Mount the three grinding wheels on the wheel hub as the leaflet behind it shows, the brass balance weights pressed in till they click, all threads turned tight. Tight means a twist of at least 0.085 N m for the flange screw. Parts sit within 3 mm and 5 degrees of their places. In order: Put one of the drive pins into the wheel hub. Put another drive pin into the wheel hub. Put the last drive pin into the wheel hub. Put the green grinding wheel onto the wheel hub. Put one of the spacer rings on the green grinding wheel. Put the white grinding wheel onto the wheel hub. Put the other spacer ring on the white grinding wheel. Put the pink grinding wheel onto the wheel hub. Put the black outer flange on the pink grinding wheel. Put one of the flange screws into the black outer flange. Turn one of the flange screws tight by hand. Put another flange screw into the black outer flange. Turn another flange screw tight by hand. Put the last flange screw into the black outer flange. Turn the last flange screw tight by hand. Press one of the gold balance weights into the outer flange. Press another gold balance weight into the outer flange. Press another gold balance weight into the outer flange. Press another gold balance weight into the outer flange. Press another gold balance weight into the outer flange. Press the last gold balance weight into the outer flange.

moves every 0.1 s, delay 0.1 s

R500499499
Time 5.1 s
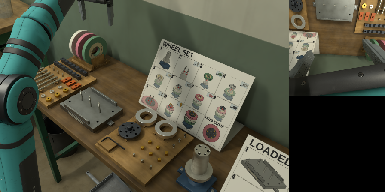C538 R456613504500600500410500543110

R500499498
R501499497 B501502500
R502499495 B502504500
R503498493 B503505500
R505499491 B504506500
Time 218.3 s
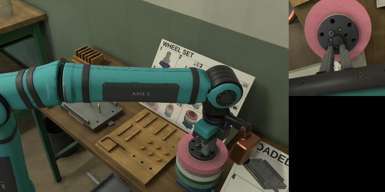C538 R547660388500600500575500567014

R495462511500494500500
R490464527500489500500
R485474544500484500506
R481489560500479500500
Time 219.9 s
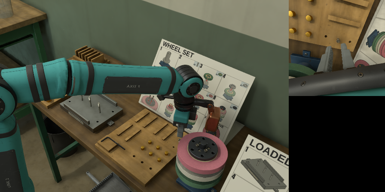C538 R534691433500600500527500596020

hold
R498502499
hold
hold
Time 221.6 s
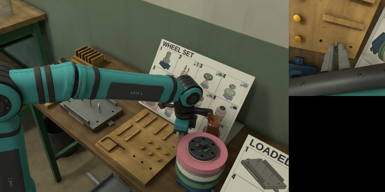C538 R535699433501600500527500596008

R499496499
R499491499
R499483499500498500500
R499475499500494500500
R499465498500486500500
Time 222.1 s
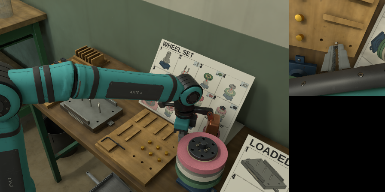C538 R535697433501600500527500596008

R499454496500475500500
R500447494500466500500
R501446491500461500500
R503449488500459500500
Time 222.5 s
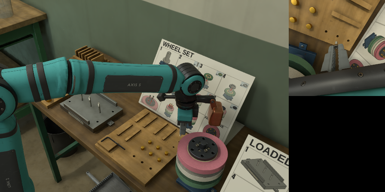C538 R536685432501600500505500600008

R504453485500458500500
R505457482500457500500
R506461478500457500500
R507464475499457500500
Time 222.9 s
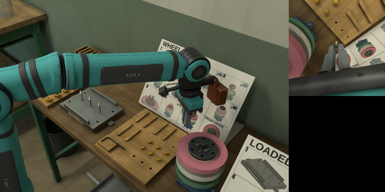C538 R537669428501600500460500592008

R509467471499457500500
R511470466499457500500
R512474462500457500500
R514479456500458500500
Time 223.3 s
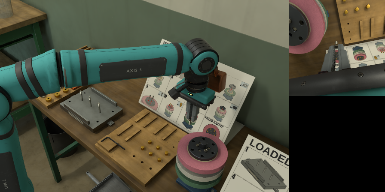C538 R540659420501600500422500563008

R516484451499459500500
R516489452499464500500
R513495459499472500500
R509501471499482500500
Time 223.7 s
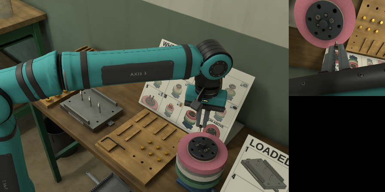C538 R545653405501600501402500522008

R504507484
R501509493
hold
hold
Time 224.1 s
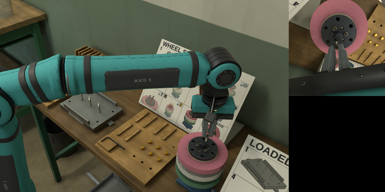C538 R548655398500600500400500507008

R498500499
hold
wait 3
R499500500
R500501500500500499500
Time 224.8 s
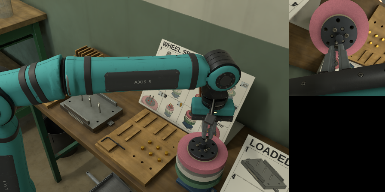C538 R548656398500600500400500507008

R500504500
R499505500
R499506500500500499500
R499506500
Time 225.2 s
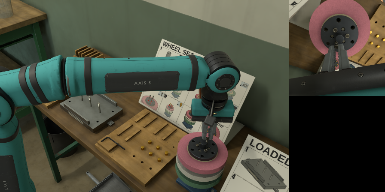C538 R548658398501600500400501507008

R499506499
R499506499
R498506499
R498506500
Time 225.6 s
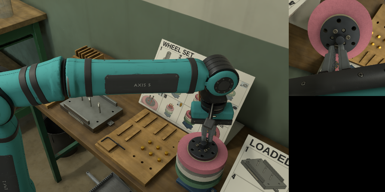C538 R548660398501600500400502507008

R498505500
hold
R499498500
hold
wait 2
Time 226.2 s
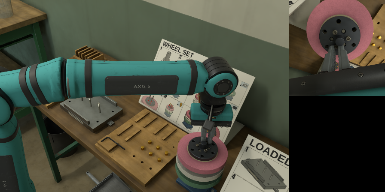C538 R548661398502600499400502507008

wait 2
R500499500501523500500
R501499499501545501500
R502499498502564501500
R502499498501571501500
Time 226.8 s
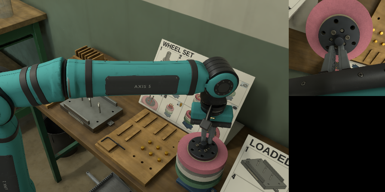C538 R548661398501600500403501525008

R501499497501573500500
R501499496500573500500
R500499497500563500500
R499499498500541500500
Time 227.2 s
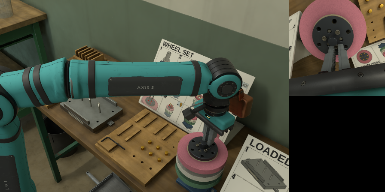C538 R549661397500600501450499586008

R499499499500510500510
R498500501500475499505
R498500502499449499500
R497500503499434499500
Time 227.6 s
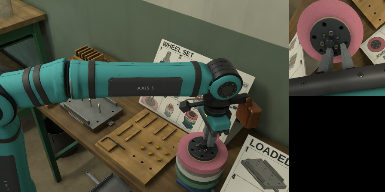C538 R549661397500600501474499597013

R496500503499428500500
R495500502500427500500
R495500501500428500500
R496500500500445500500
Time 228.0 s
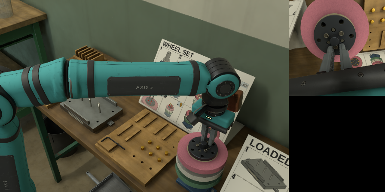C538 R549662398501600500415501553013

R497499500500469500495
R499499499500505500500
R500498499501537500497
R502498498501559500500
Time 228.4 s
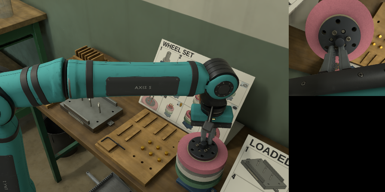C538 R548662398501600500401501511009

R502498497501569500500
R501498497500572500500
R501498496500573500500
R500498496500567500500
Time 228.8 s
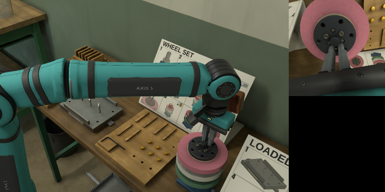C538 R549662397500600501430500571009

R499498497500547500500
R499498499500518500504
R498498501500481500500
R497498502499453500500
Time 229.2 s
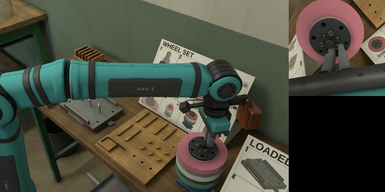C538 R550662396501600501481499598013

R497499503499435500500
R496499502499429500500
R496499502500427500500
R495499501500427500500
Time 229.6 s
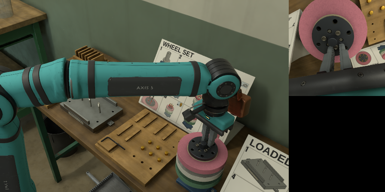C538 R549662397500600500430500572013

R496499501500441500500
R497499500500463500495
R499498499501497500500
R500498499501531500500
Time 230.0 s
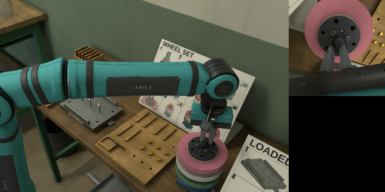C538 R548662398501600500401501511009

R501498498501556500500
R502498498500568500500
R502498497500572500500
R501498496500573500500
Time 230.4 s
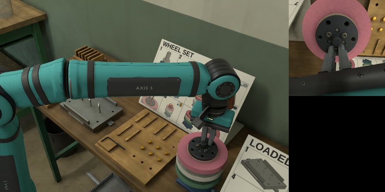C538 R549662398500600501415500553009

R500498496500570500500
R499498497500551500500
R499498498500525500504
R498498500499488500500
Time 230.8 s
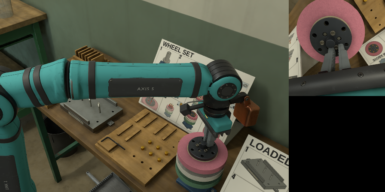C538 R550662397500600501475499597009

R498498502499458500500
R497499503499438500500
R497499503500430500500
R496499502500427500500
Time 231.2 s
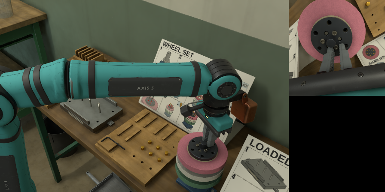C538 R549662397500600500449500586013

R495499501500427500500
R495499501500437500500
R496499500500458500500
R498498500501489500495
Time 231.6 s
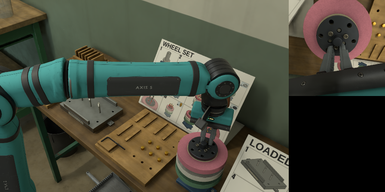C538 R548662398500600500403500525013

R501498499501524500500
R501498498501551500500
R502498498500567500500
R502498497500572500497
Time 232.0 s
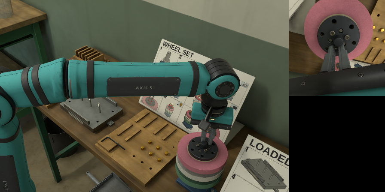C538 R548662398500600501405500531009

R501498496500573500500
R500498496500572500500
R500498497500555500500
R499498498500532500504
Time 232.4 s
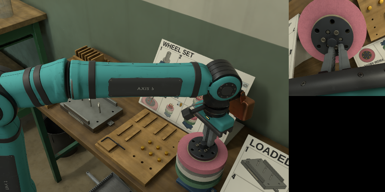C538 R549662397500600501456499590009

R498498500499495500500
R498498502499463499500
R497499503499441499500
R497499503500431500500
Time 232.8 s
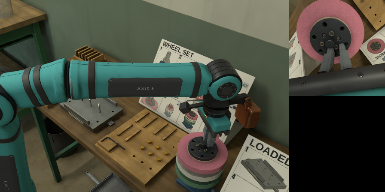C538 R549662397500600500469500595013

R496499502500428500500
R495499501500427500500
R495499500500433500500
R496498500500453500500
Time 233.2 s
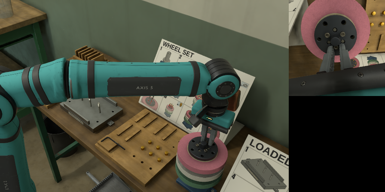C538 R549662398500600500411500546013

R498498500500482500495
R500498499500518500500
R501498499500547500500
R502498498501565500500
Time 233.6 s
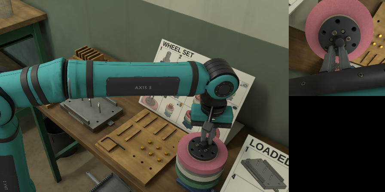C538 R548662398500600500401500514009

R502498497501571500497
R501498497500573500506
R501498496500573500500
R500498497499559500500
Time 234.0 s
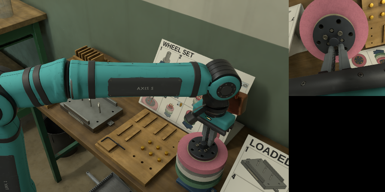C538 R549662397500600501436499577009

R499498498500537500500
hold
hold
hold
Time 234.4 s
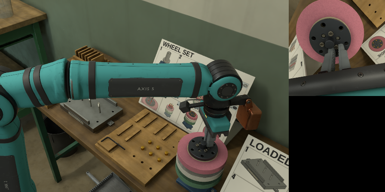C538 R550662396500600501483500598009

hold
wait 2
R498498501500478500510
R498498502500455500504
R497498503500436499500
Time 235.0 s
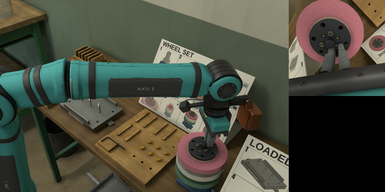C538 R550662397500600500480500598011

R496499502500429499500
R496499502500427499500
R495499501500427500500
R496499501500437500500
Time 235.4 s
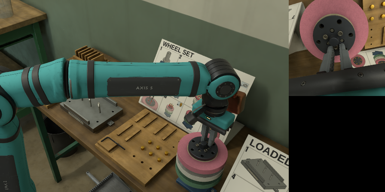C538 R549662398501600500420500560013

R496499500500458500500
R498498499500490500495
R500498499500525500500
R501498498500551500500
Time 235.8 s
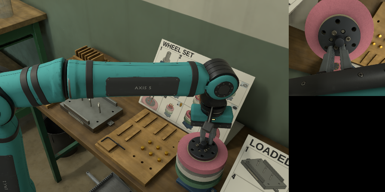C538 R548662398501600501400501509009

R502498498500566500500
R502498497500572500497
R501498496500574500506
R500498496500572500500
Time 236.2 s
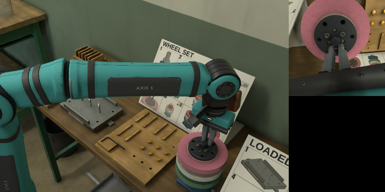C538 R549662397500600500424500565009

R500498497500555500500
R499498498500531500510
R498498500500495500504
R498499501499463500500
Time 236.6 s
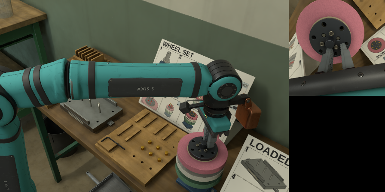C538 R549662397500600501481499598019

R497499503499441500500
R497499503499430500500
R496499502500427500500
R495499501500427500500
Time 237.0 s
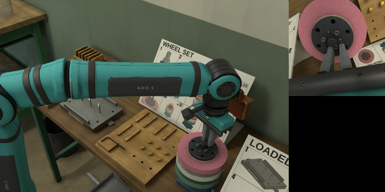C538 R549662397500600500436500577013

R495499501501434500500
R496498500500454500500
R498498500500482500495
R500498499500518500500
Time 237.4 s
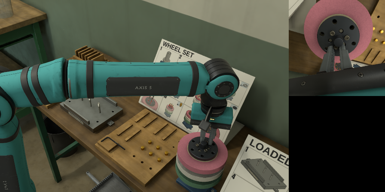C538 R548662398500600500401500514013

R501498499501547500500
R502498498501565500500
R502498497501571500497
R501498497500573500500
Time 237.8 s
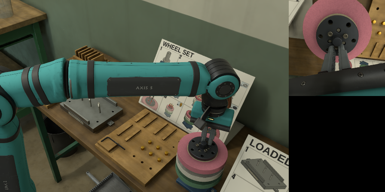C538 R549662398500600500411500546009

R501498496500573500500
R500498497500559500500
R499498498500537500505
R498498500499502500500
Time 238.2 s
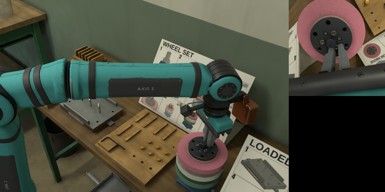C538 R549662397500600501470499595009

R498498501499469500500
R498499502499444499500
R497499502500432499500
R496499502500428499500
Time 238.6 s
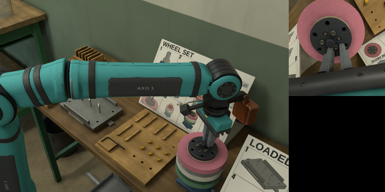C538 R549662397500600500456500590014

R495499502500427500500
R495499501500431500500
R496498501500449500500
R498498500500475500494
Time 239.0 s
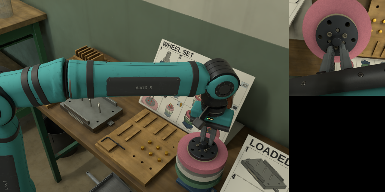C538 R548662398501600500405501531014

R500498499500511500500
R501499499500542500500
R502499498500562500500
R502499497501571500500
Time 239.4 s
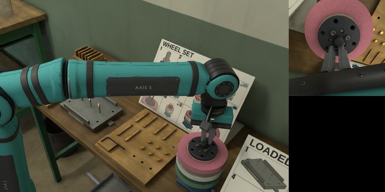C538 R548662398500600500403500525009

R501498496501573500500
R501498496500573500500
R500498496500563500500
R499498497500542500500
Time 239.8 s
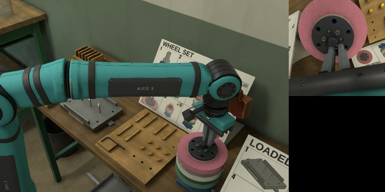C538 R549662397500600501449499586009

R498498499500510500504
R498498501499475500500
R497498502499449500500
R497499503499434499500
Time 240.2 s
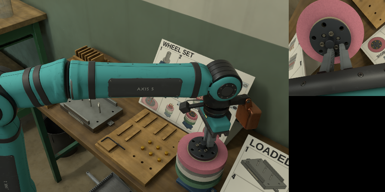C538 R549662397500600501474499597013

R496499503500428499500
R495499502500427500500
R495499501500428500500
R496499500500445500500
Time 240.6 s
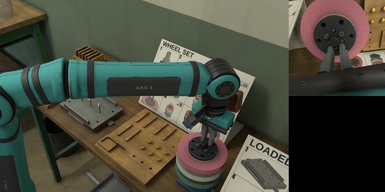C538 R549662398501600500415501553013

R497498500500468500495
R499498499500505500500
R501498499500537500500
R502498498501559500500
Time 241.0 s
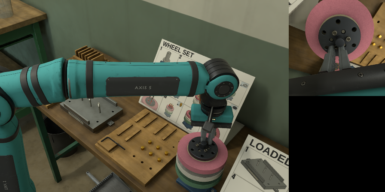C538 R548662398501600500401501511009

R502498498501569500497
R501498497501572500500
R501498496500573500500
R500498496500567500500
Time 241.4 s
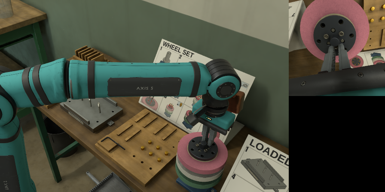C538 R549662397500600501430500571009

R499498497500547500500
R499498499499518500504
R498498501499482500500
R497498502499453500500
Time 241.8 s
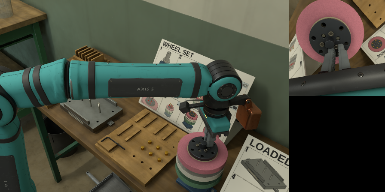C538 R550662396500600501481499598012

R497499503500435500500
R496499502500428500500
R496499502500427500500
R496499501500427500500
